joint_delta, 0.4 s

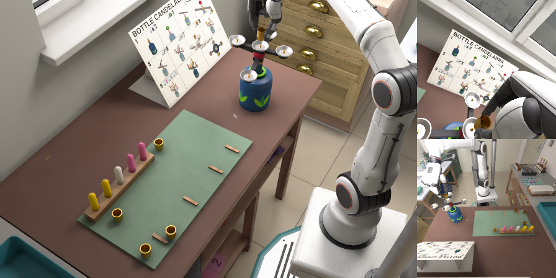R joints 48 -4 88 -5 74 -46, 473 -344 1090, 0 1 -100, 91 -43 0, 11, tips 21 44 176, 22 89 178, 9 64 89, -14 61 80, -31 60 72. Torso joints 321. Camera 187 834 1934, 24 -62 -75, -93 -37 1

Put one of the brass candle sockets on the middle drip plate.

R500498506502496501489t502515496i502486496m500499501r499500500l501500500
